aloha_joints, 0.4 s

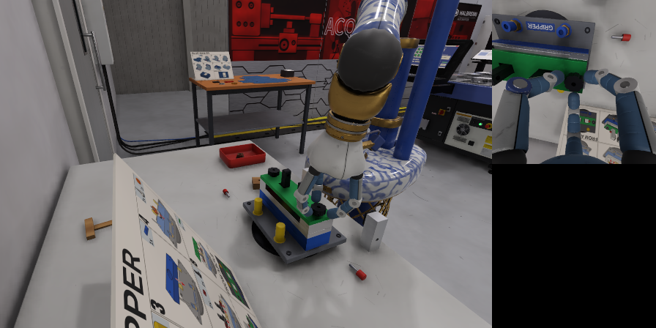R joints -32 37 -8 72 -2 77 -21, 538 208 123, -5 -16 -99, 68 72 -15, 32, tips 0 -24 146, 20 12 147, -21 12 147. Torso joints 487. Base. Camera 899 411 394, -60 -67 -44, -75 66 2
[-0.556, 0.651, -0.142, 1.260, -0.044, 1.348, -0.371, 0.22, 0.000, -0.024, 0.146, 0.020, 0.012, 0.147, -0.021, 0.012, 0.147, 0.487, 0.000, 0.000, 0.000]

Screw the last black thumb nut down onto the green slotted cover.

[-0.451, 0.648, 0.032, 1.262, -0.147, 1.353, -1.218, 0.23, 0.000, -0.023, 0.146, 0.020, 0.012, 0.147, -0.021, 0.012, 0.147, 0.487, 0.000, 0.000, 0.000]
